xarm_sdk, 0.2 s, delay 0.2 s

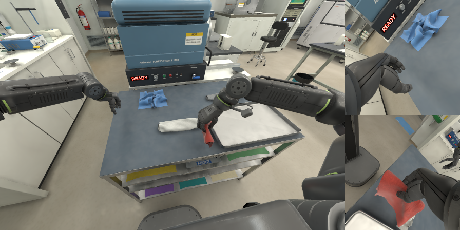R 390 -213 117, 0 -18 -98, -1 98 -18, 2, tips 13 34 103, 18 49 105, 3 48 104, -11 44 103, -23 46 92. L 615 185 92, -14 2 -99, -98 16 14, 41, tips 13 -13 105, 18 -66 105, 3 -66 105, -11 -67 102, -23 -68 91. Base. Camera 133 -16 504, 68 -13 -72, -19 -98 0
right.set_servo_cartesian([390.4, -213.5, 117.2, -169.9, 0.0, -179.5])
right.set_gripper_position(26)
right.move_thumb(13.3, 33.6, 103.2)
right.move_index(17.7, 48.8, 105.2)
right.move_middle(3.4, 48.4, 104.3)
right.move_ring(-11.0, 44.3, 102.9)
right.move_little(-23.3, 45.6, 91.8)
left.set_servo_cartesian([615.0, 185.5, 92.5, 171.9, 0.0, -99.3])
left.set_gripper_position(432)
left.move_thumb(12.6, -12.6, 104.5)
left.move_index(17.6, -66.2, 105.4)
left.move_middle(3.3, -66.1, 105.4)
left.move_ring(-10.6, -66.5, 102.5)
left.move_little(-22.6, -68.2, 91.5)
base.move(0.0, 0.0, 0.0)

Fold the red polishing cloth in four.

right.set_servo_cartesian([393.8, -213.1, 101.8, -160.1, 0.1, -179.4])
right.set_gripper_position(0)
right.move_thumb(14.2, 41.3, 100.2)
right.move_index(17.3, 43.0, 103.3)
right.move_middle(3.4, 46.9, 103.7)
right.move_ring(-10.8, 43.3, 102.6)
right.move_little(-23.2, 46.2, 91.8)
left.set_servo_cartesian([615.1, 185.6, 92.4, 171.9, 0.0, -99.4])
left.set_gripper_position(428)
left.move_thumb(12.7, -12.1, 104.5)
left.move_index(17.7, -66.0, 105.4)
left.move_middle(3.3, -65.9, 105.4)
left.move_ring(-10.7, -66.8, 102.4)
left.move_little(-22.7, -68.0, 91.5)
base.move(0.0, -0.1, 0.0)
